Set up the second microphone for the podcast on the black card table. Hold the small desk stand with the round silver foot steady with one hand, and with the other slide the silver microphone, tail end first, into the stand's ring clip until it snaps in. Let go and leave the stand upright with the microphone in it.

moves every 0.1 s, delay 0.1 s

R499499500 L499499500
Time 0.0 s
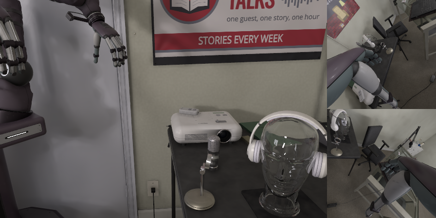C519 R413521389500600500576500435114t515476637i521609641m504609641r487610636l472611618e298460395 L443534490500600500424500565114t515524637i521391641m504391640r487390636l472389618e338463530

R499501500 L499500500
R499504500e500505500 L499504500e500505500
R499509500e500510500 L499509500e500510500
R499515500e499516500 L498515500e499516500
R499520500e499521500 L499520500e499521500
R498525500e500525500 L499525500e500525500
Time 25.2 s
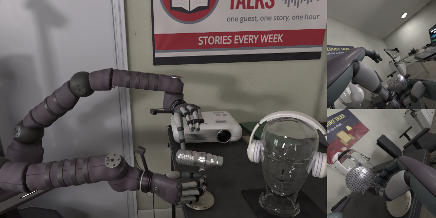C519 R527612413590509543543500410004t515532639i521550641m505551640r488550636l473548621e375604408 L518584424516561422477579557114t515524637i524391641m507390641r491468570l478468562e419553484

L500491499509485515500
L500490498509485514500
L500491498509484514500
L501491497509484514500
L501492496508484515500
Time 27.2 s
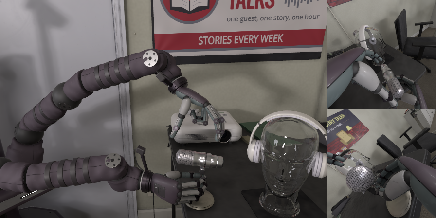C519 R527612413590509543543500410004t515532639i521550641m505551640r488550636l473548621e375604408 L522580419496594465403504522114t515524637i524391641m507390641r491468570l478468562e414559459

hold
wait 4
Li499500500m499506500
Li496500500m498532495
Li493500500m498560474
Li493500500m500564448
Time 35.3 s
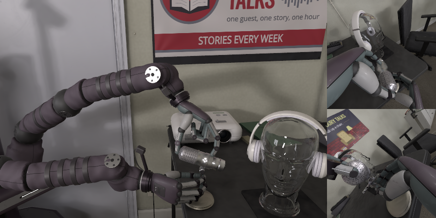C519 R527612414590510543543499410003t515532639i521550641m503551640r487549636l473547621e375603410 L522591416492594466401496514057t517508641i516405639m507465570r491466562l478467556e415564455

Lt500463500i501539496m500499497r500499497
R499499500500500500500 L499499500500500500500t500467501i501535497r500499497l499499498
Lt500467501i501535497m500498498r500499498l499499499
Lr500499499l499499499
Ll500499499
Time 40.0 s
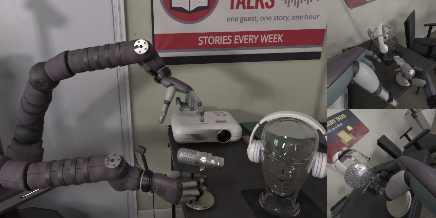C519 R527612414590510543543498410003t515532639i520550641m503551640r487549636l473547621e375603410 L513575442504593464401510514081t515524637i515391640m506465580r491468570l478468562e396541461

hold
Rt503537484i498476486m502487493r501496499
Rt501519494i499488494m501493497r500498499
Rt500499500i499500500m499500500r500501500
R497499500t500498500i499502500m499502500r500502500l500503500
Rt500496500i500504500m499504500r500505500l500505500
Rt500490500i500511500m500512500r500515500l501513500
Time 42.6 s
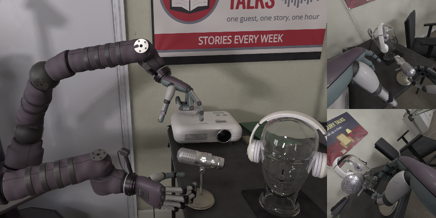C519 R514611407590510542542499409050t515509639i521574640m503575640r487575636l473578620e366601381 L513575442504593464401509514081t515524637i515391640m506465580r491468570l478468562e396541461

R468496488
R481497493
hold
hold
hold
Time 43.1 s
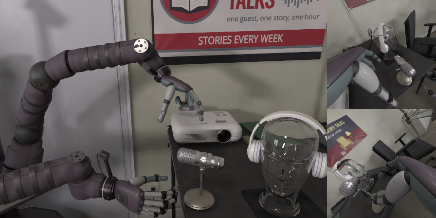C519 R502610402590510542543499410050t515509639i521574640m503575640r487575636l473578620e357600368 L513575442504593464401509514081t515524637i515391640m506465580r491468570l478468562e396541461

hold
hold
hold
R500499500
R501499500
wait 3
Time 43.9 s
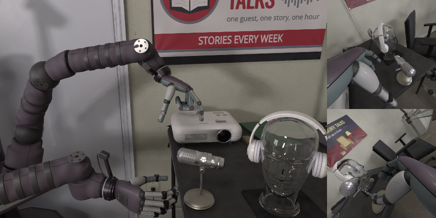C519 R502610402590510543543499410050t515509639i521574640m503575640r487575636l473578620e357600368 L513575442504593464401509514081t515524637i515391640m506465580r491468570l478468562e396541461

hold
hold
hold
hold
hold
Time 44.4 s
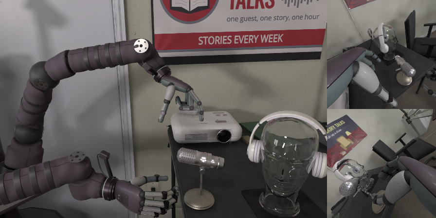C519 R502610402590510543543499410050t515509639i521574640m503575640r487575636l473578620e357600368 L513575442504593464401509514081t515524637i515391640m506465580r491468570l478468562e396541461

hold
hold
hold
hold
hold
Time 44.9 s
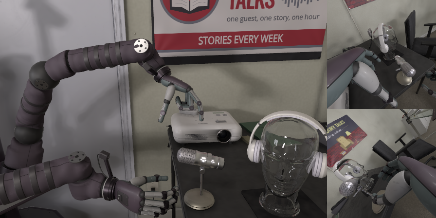C519 R502610402590510543543499410050t515509639i521574640m503575640r487575636l473578620e357600368 L513575442504593464401509514081t515524637i515391640m506465580r491468570l478468562e396541461

done
